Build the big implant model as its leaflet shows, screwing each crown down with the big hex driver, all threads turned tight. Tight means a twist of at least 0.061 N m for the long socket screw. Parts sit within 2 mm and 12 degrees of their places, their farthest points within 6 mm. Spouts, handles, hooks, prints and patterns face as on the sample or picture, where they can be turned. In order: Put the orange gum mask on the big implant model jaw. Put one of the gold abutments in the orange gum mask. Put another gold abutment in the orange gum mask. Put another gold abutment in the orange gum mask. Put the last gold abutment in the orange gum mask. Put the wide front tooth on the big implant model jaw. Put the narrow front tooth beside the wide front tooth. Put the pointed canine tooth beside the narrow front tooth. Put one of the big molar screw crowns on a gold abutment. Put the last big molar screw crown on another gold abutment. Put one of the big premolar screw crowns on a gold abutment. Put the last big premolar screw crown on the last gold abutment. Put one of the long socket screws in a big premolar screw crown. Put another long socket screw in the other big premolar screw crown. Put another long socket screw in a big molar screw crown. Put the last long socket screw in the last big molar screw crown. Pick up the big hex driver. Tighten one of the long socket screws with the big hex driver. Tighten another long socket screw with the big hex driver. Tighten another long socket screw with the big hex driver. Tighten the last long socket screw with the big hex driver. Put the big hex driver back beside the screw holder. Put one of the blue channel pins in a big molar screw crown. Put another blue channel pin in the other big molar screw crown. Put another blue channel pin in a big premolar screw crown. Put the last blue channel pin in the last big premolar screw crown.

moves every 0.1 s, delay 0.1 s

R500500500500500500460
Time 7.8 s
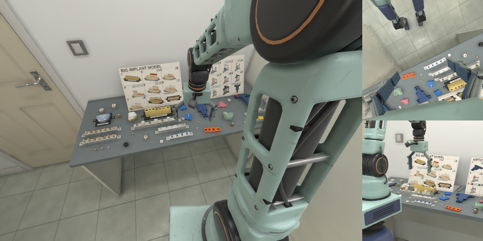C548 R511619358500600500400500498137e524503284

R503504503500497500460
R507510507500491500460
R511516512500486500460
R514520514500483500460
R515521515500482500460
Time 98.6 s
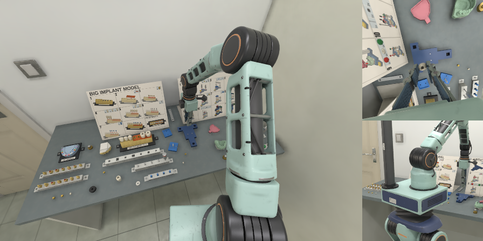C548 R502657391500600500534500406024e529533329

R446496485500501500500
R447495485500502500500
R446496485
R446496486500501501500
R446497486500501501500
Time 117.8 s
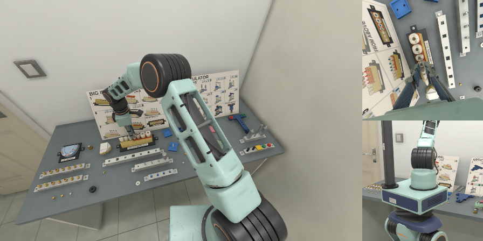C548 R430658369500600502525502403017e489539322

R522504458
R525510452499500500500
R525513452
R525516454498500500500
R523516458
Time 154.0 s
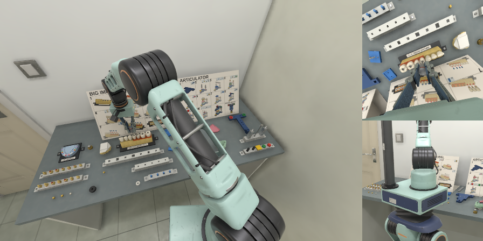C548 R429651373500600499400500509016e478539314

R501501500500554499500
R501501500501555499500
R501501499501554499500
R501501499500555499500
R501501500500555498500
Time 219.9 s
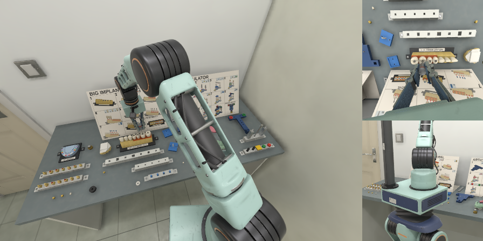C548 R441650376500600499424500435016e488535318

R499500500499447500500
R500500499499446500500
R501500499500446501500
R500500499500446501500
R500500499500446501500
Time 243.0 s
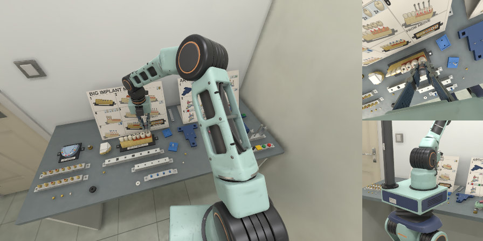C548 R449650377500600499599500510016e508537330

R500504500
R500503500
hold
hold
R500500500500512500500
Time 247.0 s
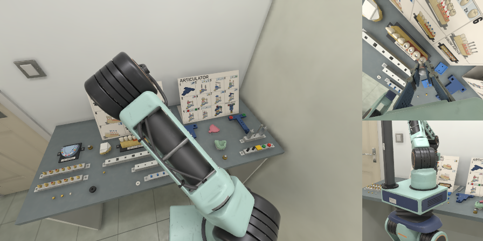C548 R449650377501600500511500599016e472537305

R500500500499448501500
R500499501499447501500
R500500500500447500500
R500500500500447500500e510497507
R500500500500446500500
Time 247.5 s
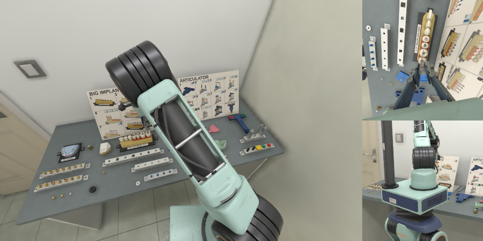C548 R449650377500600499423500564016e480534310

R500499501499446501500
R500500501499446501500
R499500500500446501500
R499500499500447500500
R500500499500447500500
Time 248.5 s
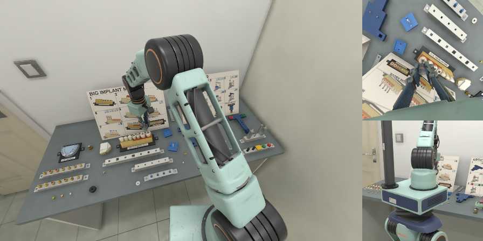C548 R448650377500600499476499403016e495533320

R500500499500446500500
R500500499500447501500e510501506
R500500499500446501500
R500500500500447501500
R501500500500447500500
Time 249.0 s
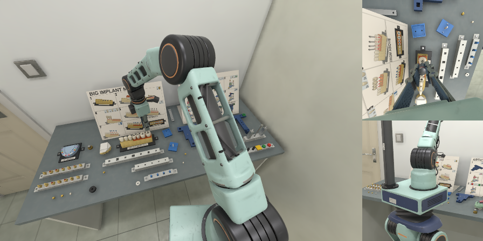C548 R449650377500600499569499428016e501535325

R501499500500446500500
R500499499500448501500
R500500500500456501500
R501500500500467501500
R500500500500482500500
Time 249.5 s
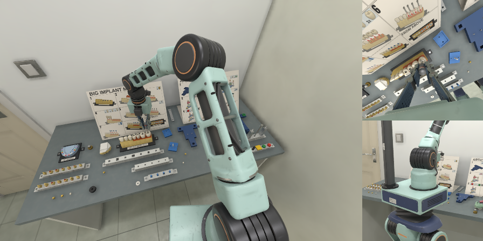C548 R449650377500600499600500505016e508537329

hold
hold
R500500500500500500500
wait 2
R500501499
R500502499
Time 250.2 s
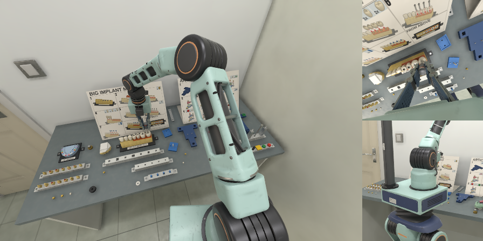C548 R449650377500600499599500510016e508537329

R500503499
R500504499
hold
R500501500
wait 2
R500500500500512500500
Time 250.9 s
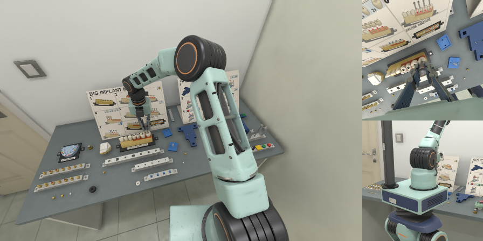C548 R449652377500600499599500510016e507538329

R500500500500525500500
R499500500500538500500
R499500500500547499500
R499500500500550499500
R499500500500552499500
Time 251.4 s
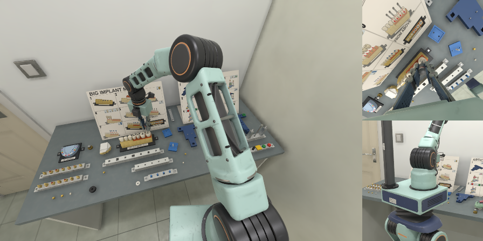C548 R449652377500600499587500450016e502535326

R499500501500552500500
R499500501500552500500
R500500501500552499500
R500501501500552499500
R500501501500552499500
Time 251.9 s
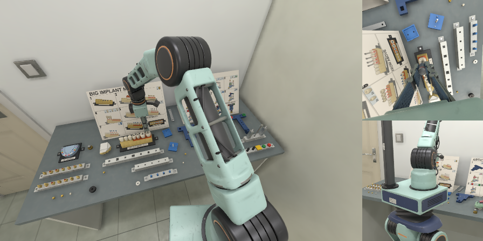C548 R448652377500600499507499400016e495534322

R500500501501552500500
R500500501501552499500
R501500501500552499500
R501500501500551500500
R501500501501552500500
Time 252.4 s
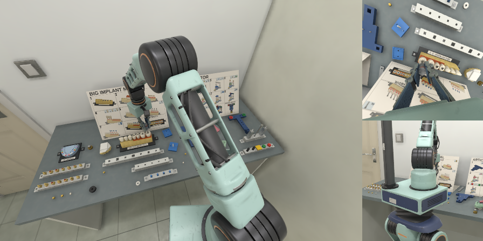C548 R449652378500600499421499439016e489534317

R501500500501552499500
R501500500501552499500
R501500500501552499500
R501500500500551499500
R501500500500552499500e484505490
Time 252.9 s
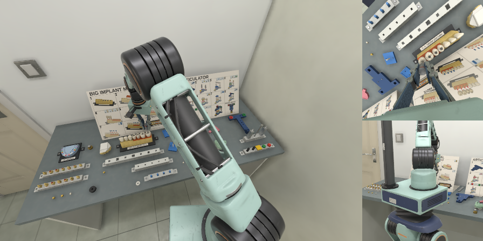C548 R449652378500600499405500531016e482534312

R501500500501553499500
R501500499501553499500
R501500500501549499500
R500500500500537499500
R499500500500523500500
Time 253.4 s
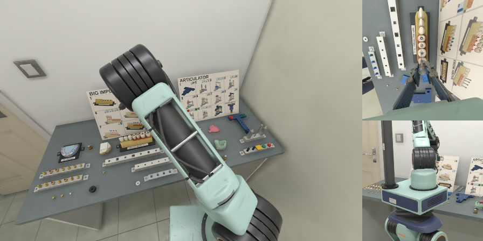C548 R449652377500600499468501595016e475537308

R499500500501511500500
hold
R499500500
hold
hold
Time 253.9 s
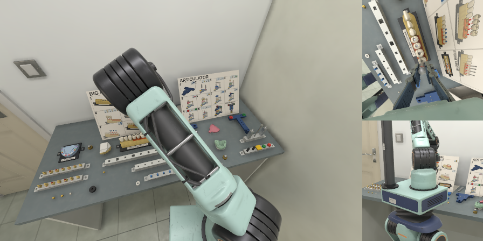C548 R449652377501600500482500598016e474537307

R499499500500498501500
R499496500500496501500
R499490500500496500500
R500485499500496500500
R505487494500495500500
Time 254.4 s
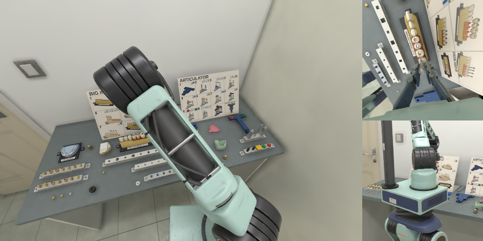C548 R449649377501600500477500597016e475535306

R511494487499493500500
R517500477499490500500
R523505469500487500500
R527508464500485500500
R528510461499484500500
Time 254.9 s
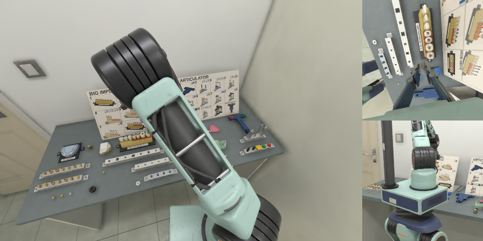C548 R457648366500600500459500591016e482524299

R528512462499485500500
R528513462499485499500
R527513464499485499500
R524514468499486500500
R518512477499490500500
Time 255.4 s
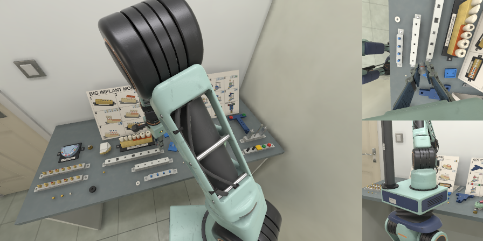C548 R472655346500600500435500576016e491516294

R510509485499491500500
R505505493499479499500
R501502498500464500500
R500500500500454501500
R500500500500448501500
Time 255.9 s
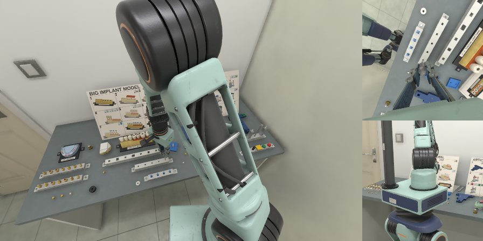C548 R476659340500600499409500541016e496515297

R500500500500445500500
R499500500500445500500e510499508
R499500500500445501500
R500500500499447501500
R501500500500455500500
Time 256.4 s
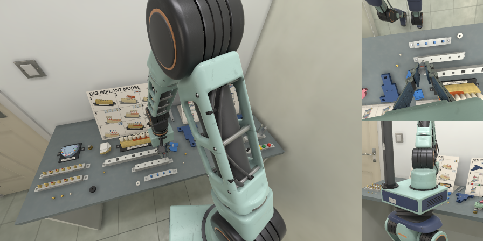C548 R476659340500600499418499443016e503515302

R500500500500467500500
R500500500500482500500
R500500501500494500500
hold
hold
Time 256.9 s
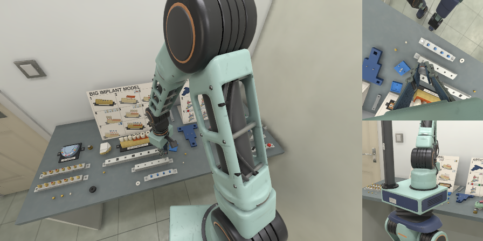C548 R476659340500600499448499415016e505515304

R498501501
R497503502501500500500
R497506501
R499507500
R500509500
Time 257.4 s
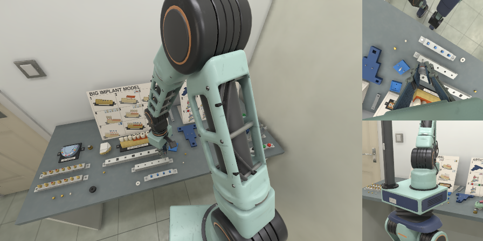C548 R475661341500600500448500415016e503516305

R500512500
R500513500
R500513500
R500508500
hold
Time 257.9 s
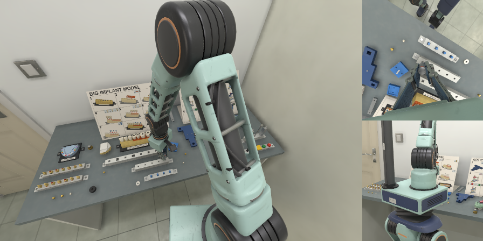C548 R475667341500600500447500415016e501520309

hold
R500500500500500500513
hold
hold
hold
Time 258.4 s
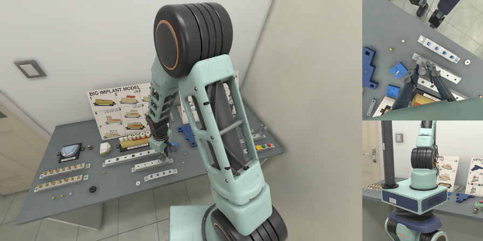C548 R475667341500600500447500415029e501520309

hold
hold
hold
R500494500
R500487500
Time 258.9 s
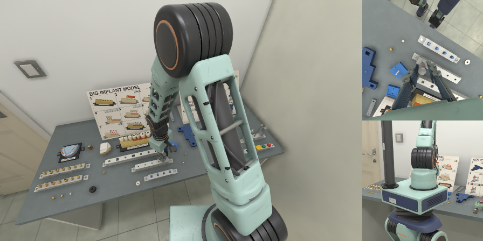C548 R475666341500600500447500415029e501519308

R501478500
R501472499500499500488
R502474495500493500500
R504481491500486500500
R505490489500483500500
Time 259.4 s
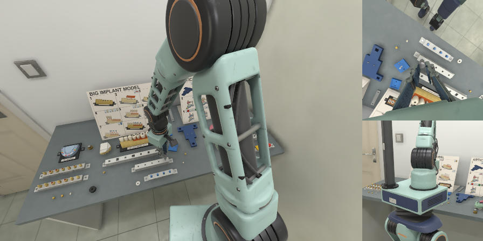C548 R476654339500600501457500410017e508512300

R505495487499482500500
R505499487499481500500
R505502488500481500500
R505505488500482500500
R505508488500482499500
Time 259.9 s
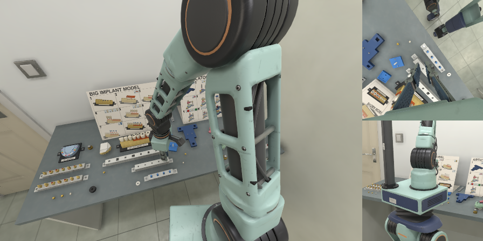C548 R479654332499600500490500400017e511510298

R505513488500482500500
R504519487500482500500
R505527488500483500500
R504534491500486500500
R502532494500491500500
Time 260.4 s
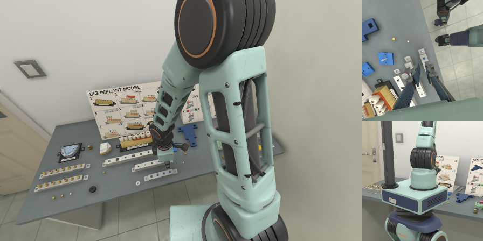C548 R481666326500600500522500402017e507515305

R501523497
R500511499
R500503500500500500500
R500500501
hold
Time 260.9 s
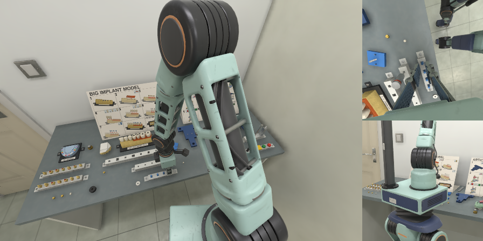C548 R481673325500600500525500403017e502519308

hold
R500501499
R501503499
R501507500
R500510500
R500507500
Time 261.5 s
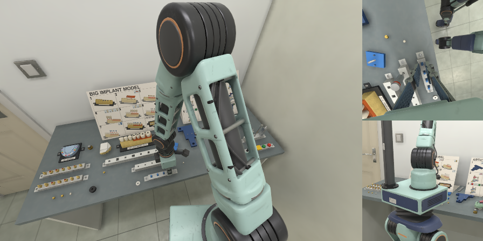C548 R481675325500600500525500403017e500521310

R500503500
R500500500
R500500500500500500483
hold
R500500500
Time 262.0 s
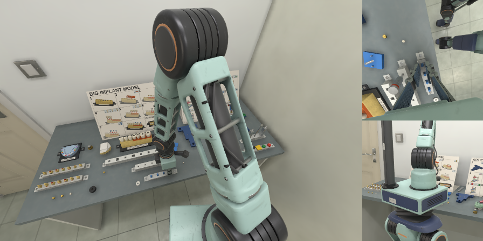C548 R481676325500600500525500403015e500522310

hold
hold
hold
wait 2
R500494500
R500488500
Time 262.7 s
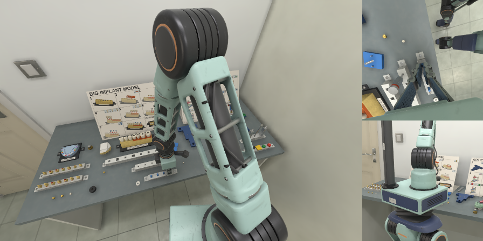C548 R481676325500600500525500403007e500521310

R499478502
R497469505
R492462512
R487459520e520485482
R481463528
